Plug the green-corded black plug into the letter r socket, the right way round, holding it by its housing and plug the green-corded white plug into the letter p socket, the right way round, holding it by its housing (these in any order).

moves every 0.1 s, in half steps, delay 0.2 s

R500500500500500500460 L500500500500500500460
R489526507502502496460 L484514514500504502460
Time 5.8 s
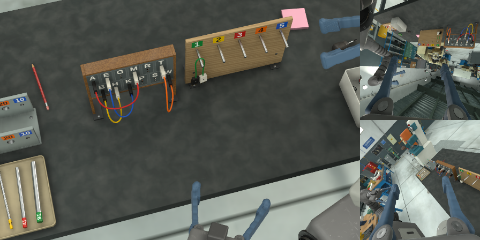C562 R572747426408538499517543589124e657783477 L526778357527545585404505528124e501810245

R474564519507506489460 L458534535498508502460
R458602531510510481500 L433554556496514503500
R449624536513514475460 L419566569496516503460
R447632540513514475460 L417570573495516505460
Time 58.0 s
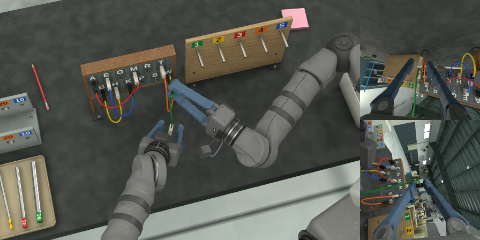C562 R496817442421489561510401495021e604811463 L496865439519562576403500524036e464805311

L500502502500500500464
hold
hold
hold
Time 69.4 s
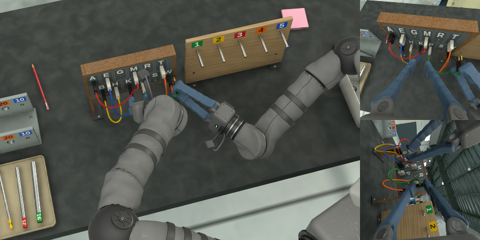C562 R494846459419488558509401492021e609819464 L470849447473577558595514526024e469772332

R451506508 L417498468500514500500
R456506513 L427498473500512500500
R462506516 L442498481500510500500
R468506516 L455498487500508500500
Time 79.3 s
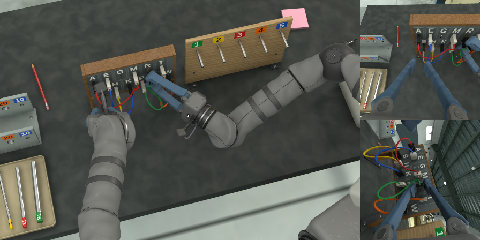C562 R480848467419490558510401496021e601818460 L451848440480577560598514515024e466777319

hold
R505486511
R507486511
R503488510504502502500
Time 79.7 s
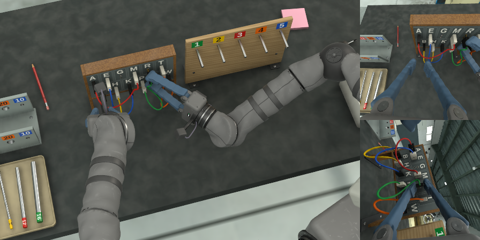C562 R480848467419490558510401497021e602817460 L451848440480577560598514515024e466777319

R501492510
R499494512
R497496512504502500500
hold
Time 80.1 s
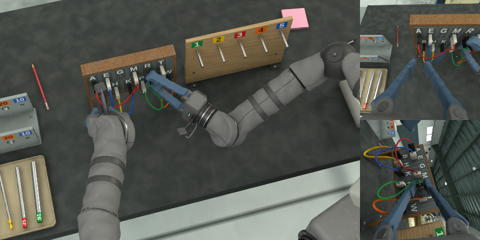C562 R480848468419490557510401497021e602817460 L451848440480577560598514515024e466777319

hold
R499496510500500500500
R497498510498500500500
R497498512
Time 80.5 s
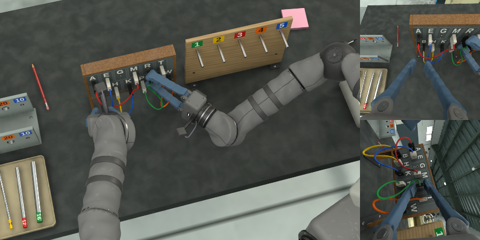C562 R480848468419490558509401496021e602817460 L451848440480577560598514515024e466777319

R496498514
R496500516498500502500
R496500518
R496500520
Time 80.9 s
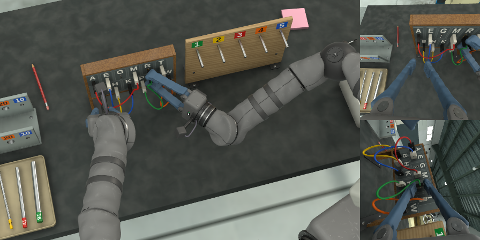C562 R480848468419491557509400497021e602817460 L451848440480577560598514515024e466777319

R495500522498502502500
R497500524
hold
R497500526
R497500528
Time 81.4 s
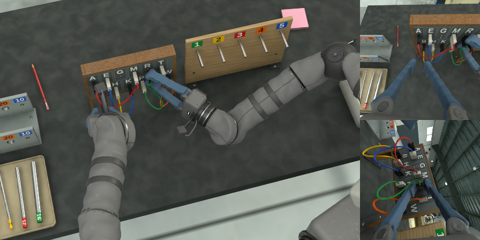C562 R480848468418491557510401498021e602817460 L451848439480577560598514515024e466777319

R497500528498502500500
R499500524
R500500518
R503498508
hold
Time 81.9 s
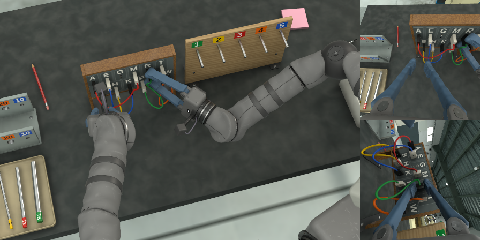C562 R480848470418491557509400498021e602816461 L451848440480577560598514515024e466777319

R501500510500500500500
R499500512
R498500516
R498500518500500502500
hold
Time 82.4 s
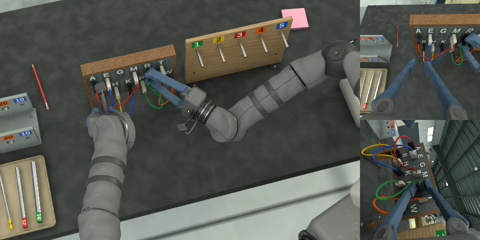C562 R480848470418492556509400498021e602816461 L451848440480577560598514515024e466777319

R497500522
R495500522
R495500524
R497500526
hold
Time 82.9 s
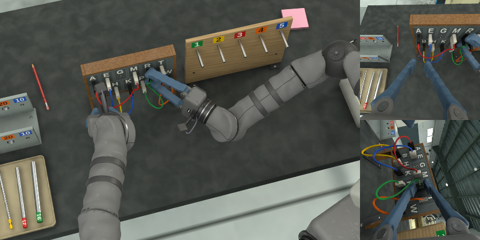C562 R480848470417491555510400498021e603816461 L451848439480577560598514515024e466777319

R497500528
R500502502500500500500
hold
hold
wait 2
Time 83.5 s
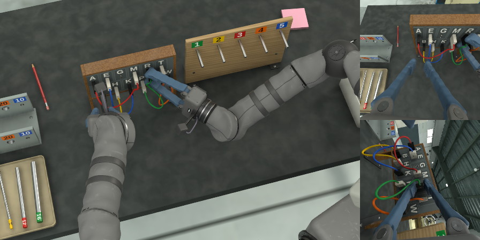C562 R480848470417491555510400498021e603816461 L451848440480577560598514515024e466777320

R498502498 L500500500
R499502492
hold
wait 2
R500500500500500500500
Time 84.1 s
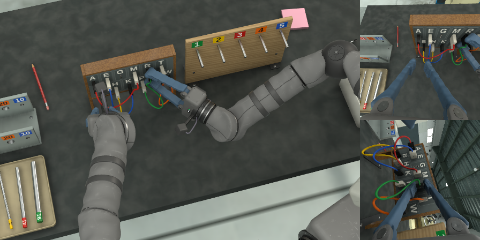C562 R480848470417491555509400498021e603816461 L451848440480577560598514515024e466777319

hold
hold
hold
hold
L500500500
hold
hold
R500500500500500500515
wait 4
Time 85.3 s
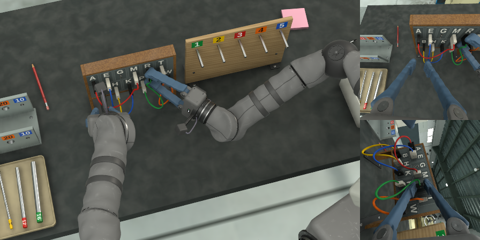C562 R480848470417491555509400498035e603816461 L451848440480577560598514515024e466777319

hold
R509500477500498502500
R519502456
R532502437
R539498430
